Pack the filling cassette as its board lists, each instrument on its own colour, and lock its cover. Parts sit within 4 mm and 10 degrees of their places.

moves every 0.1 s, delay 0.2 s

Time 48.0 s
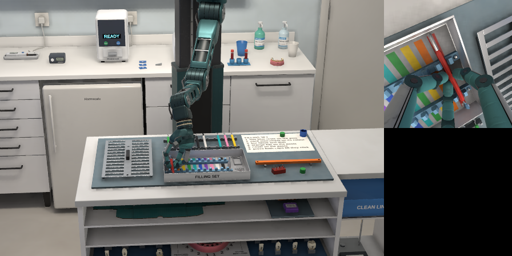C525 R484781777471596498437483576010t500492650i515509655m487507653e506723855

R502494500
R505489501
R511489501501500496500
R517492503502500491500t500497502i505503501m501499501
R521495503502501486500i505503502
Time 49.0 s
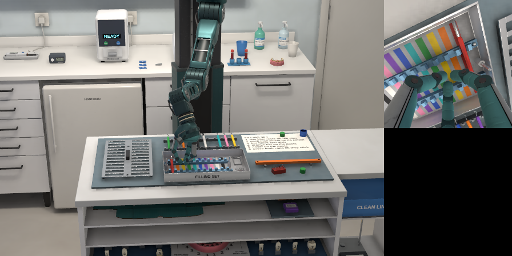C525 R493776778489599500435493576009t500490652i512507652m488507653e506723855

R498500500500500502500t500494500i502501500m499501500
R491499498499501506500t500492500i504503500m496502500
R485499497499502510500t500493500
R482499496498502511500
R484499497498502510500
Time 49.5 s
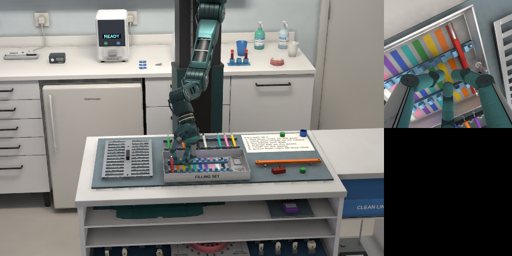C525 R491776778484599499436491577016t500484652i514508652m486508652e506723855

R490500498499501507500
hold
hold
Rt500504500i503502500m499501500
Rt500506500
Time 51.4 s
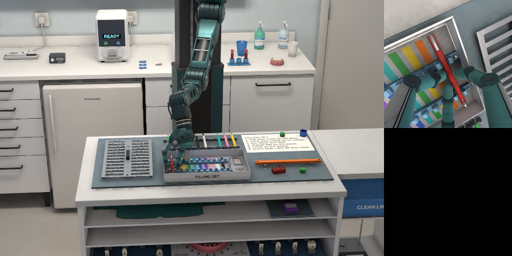C525 R484780777473596498437484576020t500488652i519511653m483510653e506723855

hold
Rt500504500i497498500m505497500
R499501500i491495501
hold
Rt500502500
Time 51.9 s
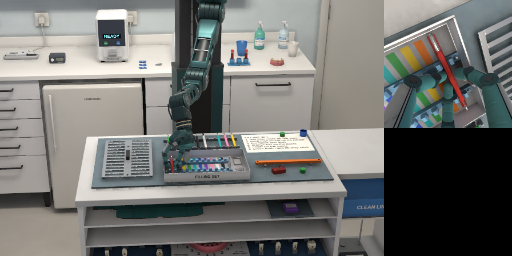C525 R484781777472596498437484576016t500489653i517510652m485509653e506723855

Rt500503499m503498499
Rt500504499m504498499
Rt500505498m505497498
Rt500505498m505497498
Rt500505497m504497497
hold
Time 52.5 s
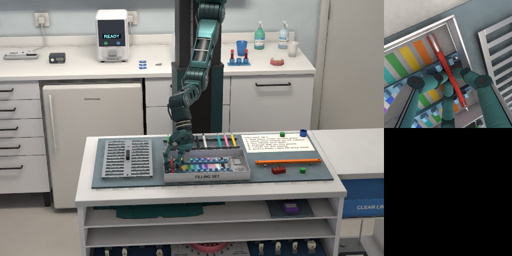C525 R484781777473596498437484576010t500492653i515509655m488507653e505723855

hold
hold
Rt500498501i496498496m498501500
Rt500497501m496502500
Rt500497502m495503500
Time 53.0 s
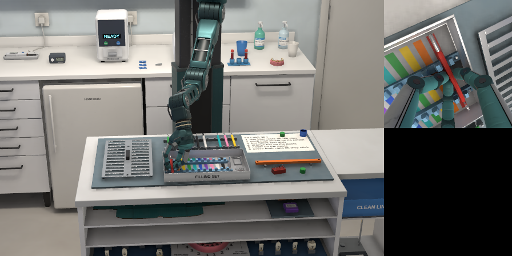C525 R484781777473596498437484576007t500493652i515509656m490506651e505723855

Rt500498501i494496495m495503500
Rt500500501i491495494m497502500
Rt500501499i489494493m501500500
hold
hold
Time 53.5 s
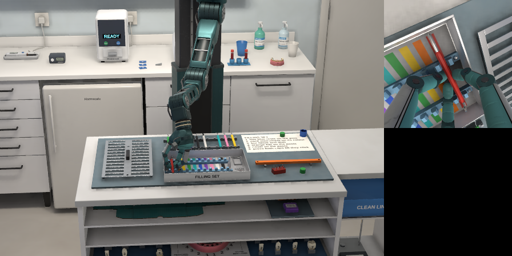C525 R483781777473596498437484576013t500490653i514508652m485509651e505723855

hold
Rt500503499i498499501m506497499
R501499500t500505499i496498502m509495499
R500497500t500506498i493496501m510494499
R500496500t500506498i490494499m510494498
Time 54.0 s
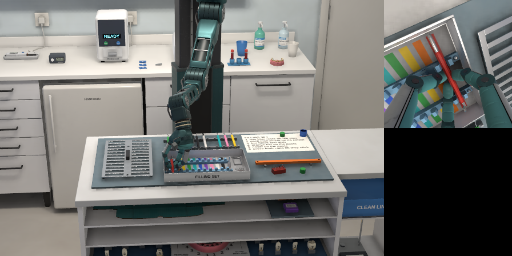C525 R483781777473596498437484576012t500490653i514508652m486508651e505723855

R500496500i487493495m507496497
R500494500t500504497i487492492m504498496
R501490501501500499500
R504486501501500497500t500499500m496502499
R512488502501500491500t500497501m494504499
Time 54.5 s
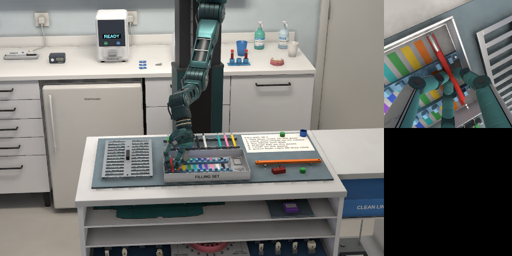C525 R484780777473596498437484576006t500493652i515509656m492505652e505723855

R520493503501500485500m492504499
R525496504502500481500t500497501m493504500
R527498505502500480500t500499501m496502502
R528500505502500479500t500502500m501500503
R528501506502500479500
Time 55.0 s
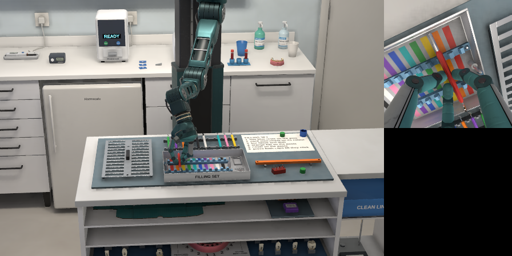C525 R491775778491600500435494576012t500490653i513508654m485509650e504721855

R527500505502500480500
R527501505502500480500
R526501504501500481500
R523501504501501483500
R517501503501501487500
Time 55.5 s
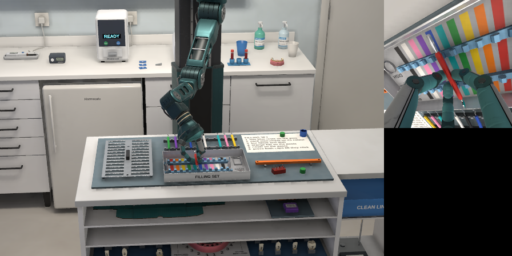C525 R507775780527596502437516576013t500489654i513507654m484509653e501721855

R511500502501500491500
hold
R501500501
hold
hold
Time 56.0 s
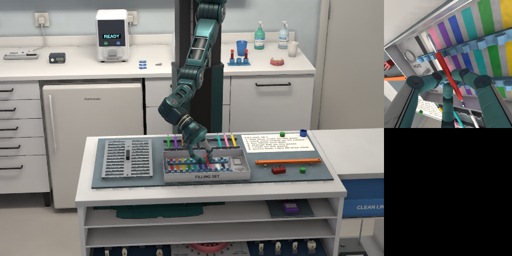C525 R515775781546589503441527576013t500489654i513507654m484509653e500720855

R499504499502499500500
R499508500504498500500
R499510500504498500500
R500511500
R500509500
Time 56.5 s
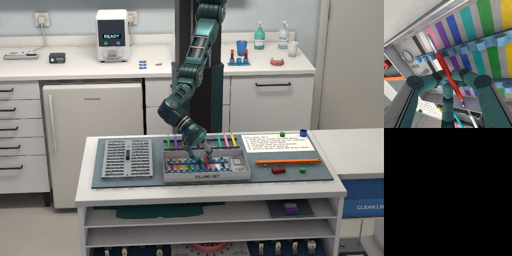C525 R515777781546589506440525576013t500489654i513507654m484509653e499717852

R500506500
hold
hold
hold
hold
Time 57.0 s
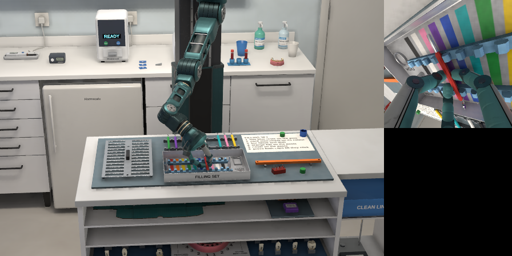C525 R515780782546589508440524576013t500489654i513507654m484509653e498710849

Ri492495496
R500501500500501501500t500501500i497498499m501500500
R501501500500502503500t500499500i501500500m499500500
R501501500500504505500t500498500i501501500m499501500
R502501499500507508500t500497500i501501500m498501500
R503501499499510511500t500497500i502501500m497502500
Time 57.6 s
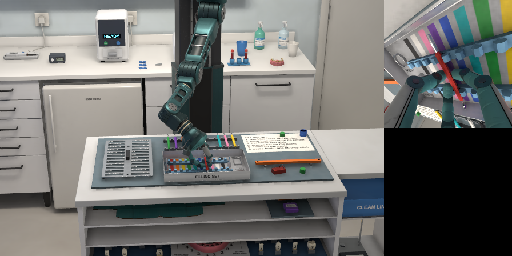C525 R515780781543590507441522577015t500488654i514508654m484509653e499714850

R504500499498508515500t500493499i505503499m495503500
R504500499498504518500t500492499m497502500
R504500499498501520500t500494499i503502499m500500499
R504501499498500520500t500499499i499500499m503498499
R504500499498500520500t500502499m504498499
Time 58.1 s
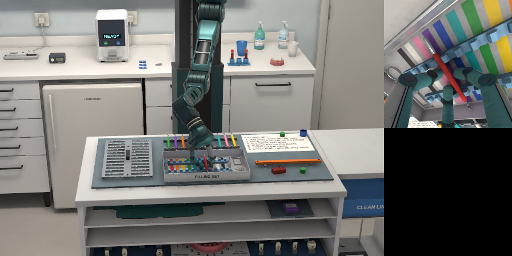C525 R515781781521598501446510583027t500480653i518510653m479512653e508727859

R504500500499500520500i498499500
R503501500499500520500m502499500
R503502501499500518500t500501500
R502501500499500515500
R502501500499500511500
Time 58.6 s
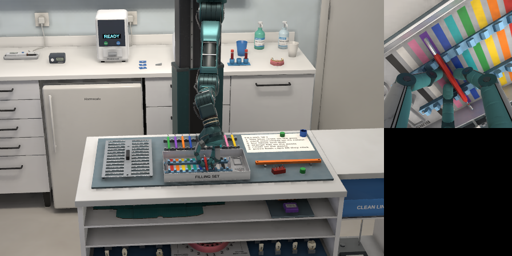C525 R516781780486599499445493583022t500481652i517510653m483510652e518731861

R501501500499500507500
R501501501499500505500
Rm499501501
hold
hold
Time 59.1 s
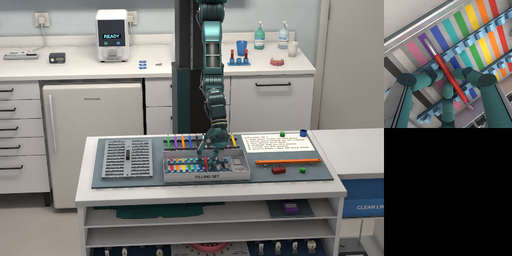C525 R516781780470595498447485584020t500482652i516509653m485509652e523732862

Rt500508501i496498500m507496501
Rt500508500m509495500
Rt500510500m509495500
Rt500510499i495497499m507496499
Rt500509498i491495497m506497497
Ri488493495
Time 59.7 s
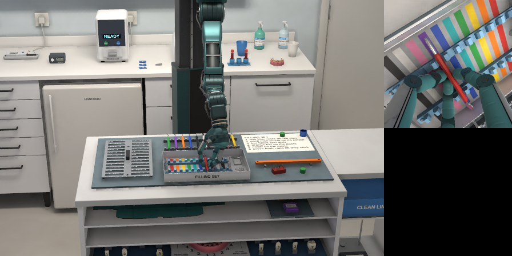C525 R516781781470595498447485583010t500489653i515509654m491505653e523732862

Rt500503496i485491492m501499496
Rt500500495i483490490m499501497
Rt500498495i483490490m497501498
hold
hold
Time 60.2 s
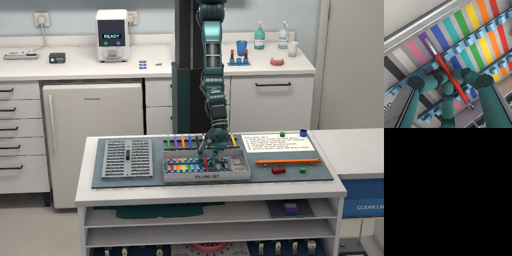C525 R516782781470595498447485583007t500492652i514508654m492505652e523732862

hold
hold
R500499500
R500498500
R500495500500500498500
R499492500501500496500
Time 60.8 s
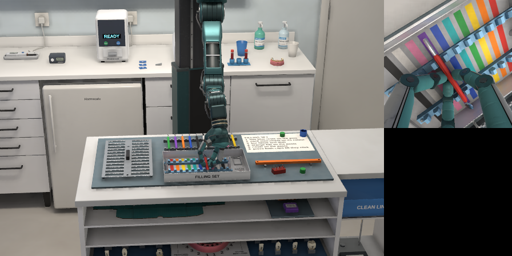C525 R516782781470595498447485584009t500489649i513508653m490506651e523732862

R498493499501500491500
R498496499501500487500
R497498500501500484500
R497499500502500482500
R497499500502500481500
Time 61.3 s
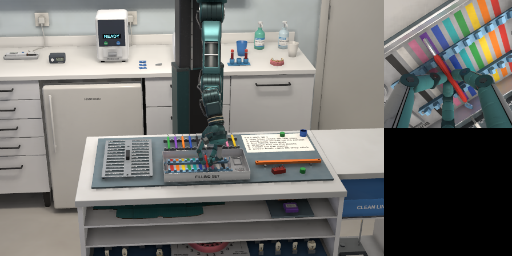C525 R516779780481598499446491583009t500489649i513508653m489506651e520731861

R497499500502500481500
R497499500501500482500
R497499500501500482500
R498499501501500483500
R498499500501500484500
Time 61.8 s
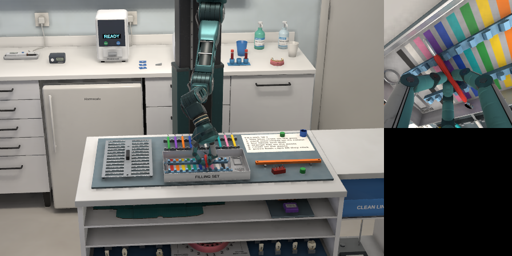C525 R516778780513599501445506583009t500489649i513508653m489506651e511728859

R498501500501500486500
R498501500501500489500
R499502500501500491500
R499504500501500493500
R499505500
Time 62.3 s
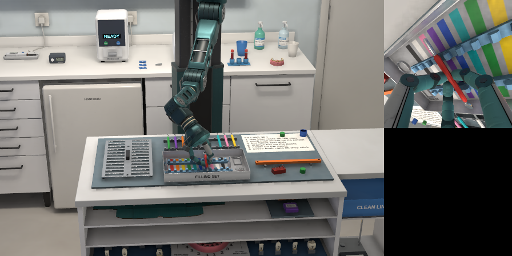C525 R515778781539592503448519583009t500489649i513508653m489506651e503724857

R500506500
hold
hold
hold
hold
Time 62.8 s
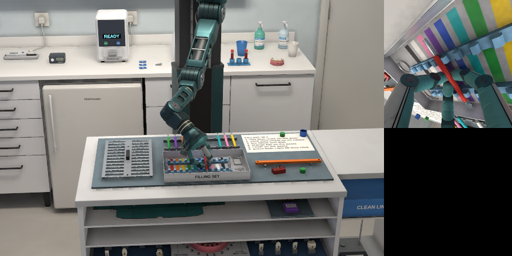C525 R515780781545589503450522584009t500489649i513508653m489506651e501721855

R500501500
R499502500
hold
hold
hold
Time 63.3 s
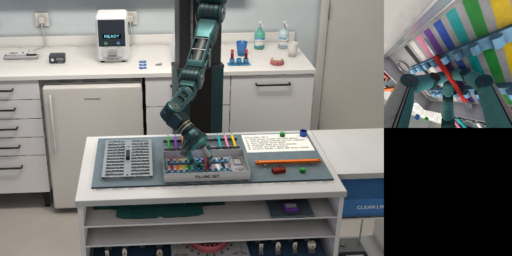C525 R515781781545589503450522584009t500489649i513508653m489506651e501721855

Rt500500502i499500500m501499501
Rt500501500m500500501
R500500500500500501500t500499500i501500500m499501500
R500500500500500503500
R501500500499500507500
R502500500499500512500
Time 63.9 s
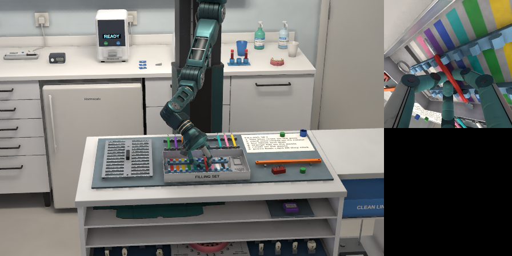C525 R515781781544590503450522584010t500489649i514508654m490506652e501721855

R503500500499500515500
R503499500498500517500t500500499
R503499500498500518500
R503499500498500519500
R503500499499500519500i498499499
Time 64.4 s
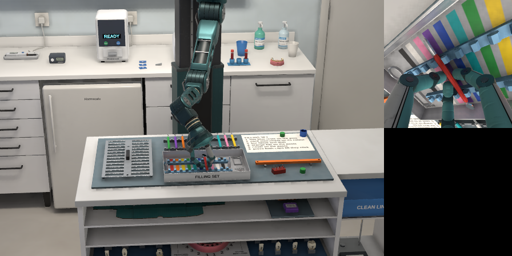C525 R515781780525597502446512583012t500488649i515509653m488507651e508727858

R503501500499500518500
R503500500498500517500m500500499
R503500500498500515500
R503500500499500513500
R502501500500500511500
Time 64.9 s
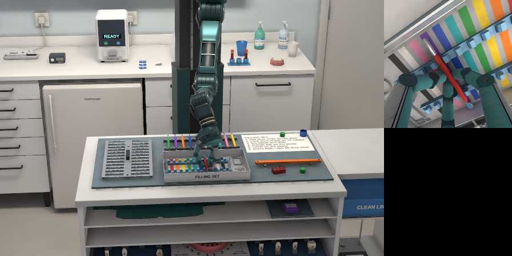C525 R516781780493600499445497583012t500488648i515509653m488507651e517731861

R501501500500500508500i498499498
R501500500499500505500
R500499500499500503500i497498499m500500501
R500500500t500500501
Rt500493504i498499499m498501502
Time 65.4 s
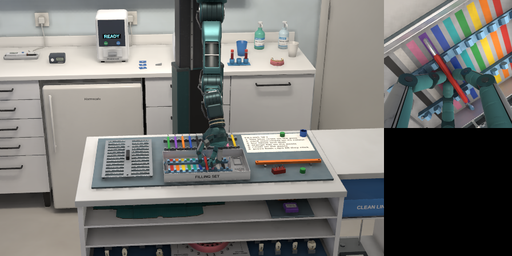C525 R516781780475597498446488583012t500488648i515509653m488507650e522732861

Rt500497502i494497496m503498498
Rt500501500i492496496m505497497
Rt500509501i497498500m508495500
Rt500510502i496498501m509495500
Rt500510502i494497501m509495500
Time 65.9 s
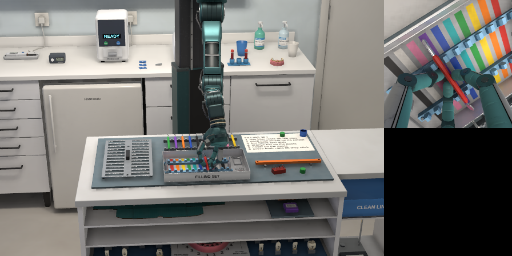C525 R516781780474597498446487583013t500484651i513508652m488507651e522732862

Rt500511500i491495499m508495499
Rt500508498i488493495
Rt500505496i487492493m505497497
hold
hold
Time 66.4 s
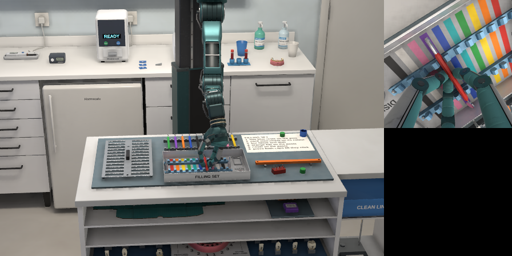C525 R516781780474597498446488583006t500492656i515509656m493504654e522732861

Rt500498498i497498496m498501498
Rt500496497i498499497m495503499
Rt500494496i498499496m493504499
Rt500495496i494497495m494504499
Rt500498499i492495494m497502500
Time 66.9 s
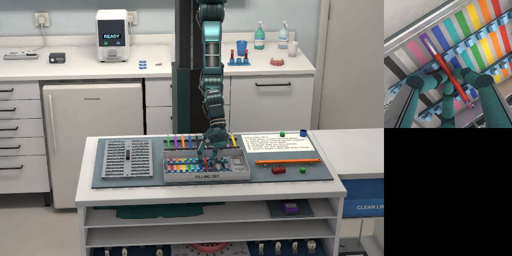C525 R516781780474597498446487583009t500490652i515509654m492505652e522732862

Rt500503503i492495497m502499501
Rt500505504i491495498m508495500
Ri491495499m509495500
Ri491495499m509495500
Rt500503499i489494498m510494498
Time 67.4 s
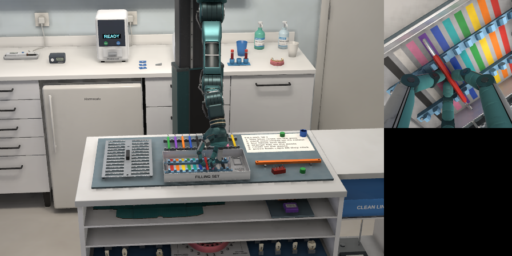C525 R516781780474597498446487583012t500487653i513508652m487507653e522732862

Ri488493495m511493495
hold
hold
hold
hold
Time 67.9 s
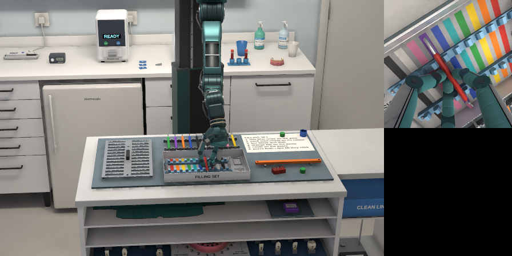C525 R516781780474597498446487583009t500488654i514508656m491505655e522732862

Rt500487499i509505499m491505500
Rt500489497
Rt500489497i509505499m491505500
Rt500496500i503502497m490506500
Rt500499503i497498498m490506502
Rt500501505m492505503
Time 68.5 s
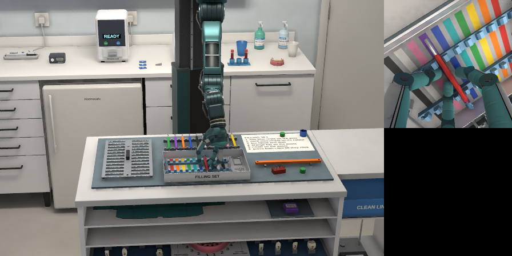C525 R516781780474597498446487583025t500478651i521512654m485508654e522732862

Rt500504504i496498500m497502503
Rt500502504m503498502
Rt500501502m508495501
Rt500498499m509495500
Rt500494496m510494498
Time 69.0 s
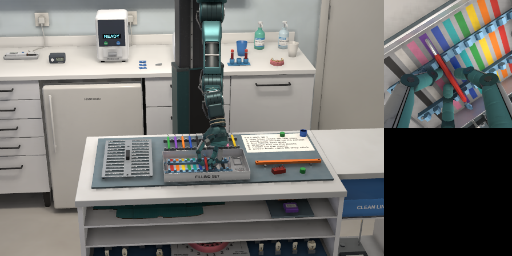C525 R516781780474597498446488583024t500481656i518510652m482510655e522732861

Rt500489497m503498498
Rt500489496m497502498
R500501499500500501500t500494498m491505499
R500501498500499502500t500498501m491505499
R501501498t500501505m489506501
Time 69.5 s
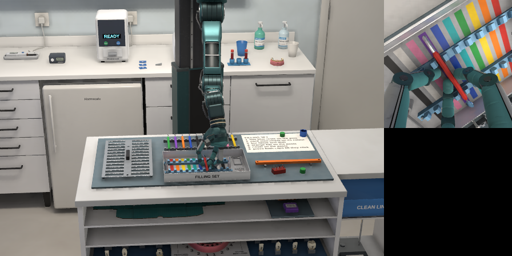C525 R516781781474597498446487583020t500477651i517510652m490506654e522732862

R501501498500500501500m490506502
Rt500500503m492505504
Rm499501503
R500500500500500500500m505497501
Rm509495500
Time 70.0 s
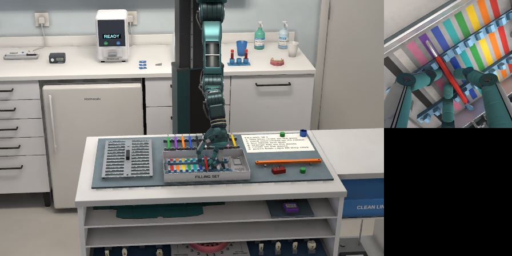C525 R516781780473596498446486583024t500479653i517510652m482510654e523732861

Rt500500501m509495500
hold
Rt500500502m500500501
Rm494503500
Rt500499500m496502500
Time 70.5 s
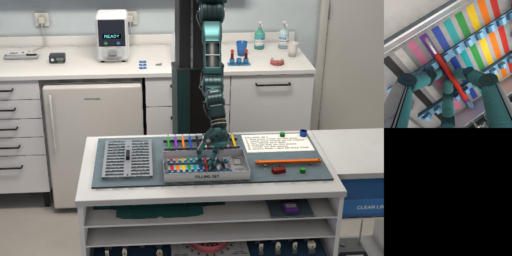C525 R516781780473596498446486583018t500480654i517510652m490506655e523732861

R500500500t500500499m501500500
R501499500t500499499i501500500
R501497500t500498500i502501500m502499500
R501495500t500496500i503502500m498501499
R501493501t500496500i504502500m497502499
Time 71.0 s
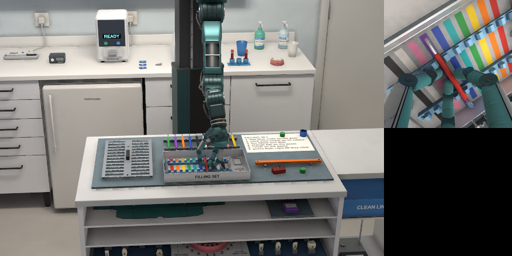C525 R516781780473596498446486583019t500480654i517510652m488507656e523732861

R501494502t500498499m494503498
R501497501t500502499i501501500m493504498
Ri499499500m495503498
Rt500503499i497498500
Rm499500500
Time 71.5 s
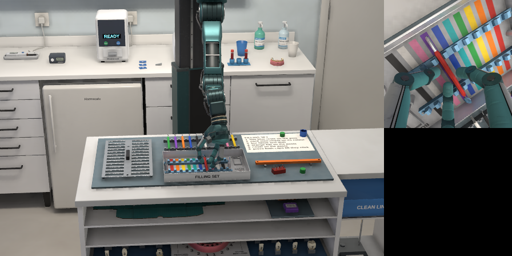C525 R517778781473596498446486583028t500476654i521512652m484509653e523732861

Rt500503499i497498500m502499500
Rt500505498i496498498m505497498
Rt500501500i499500500m501499500
Rt500504499i495497498m505497498
R499501500t500509496i487493494m512493494
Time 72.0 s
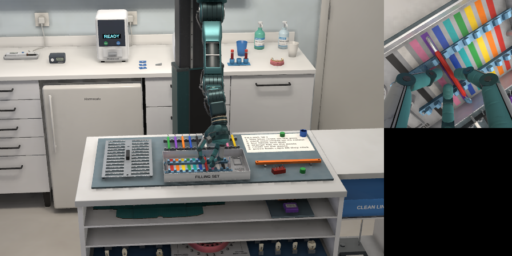C525 R517778780473596498446486583022t500481652i517510652m483510652e523732861

R498504500t500499500i501501500m499500500
R497507500500501499500i504502502m496503502
R498507499t500494503i507504504
R498505499
hold
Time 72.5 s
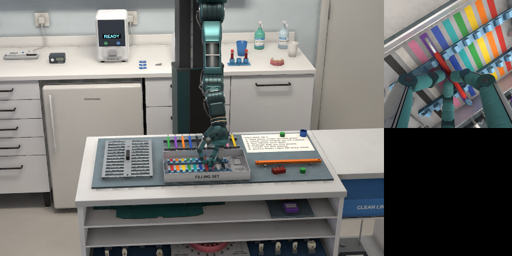C525 R516780780473596498446487583015t500483651i513508650m487507651e523732861

hold
hold
Rt500509500i496498500m507496500
hold
Rt500507500
Rt500508498i496498499m506496499
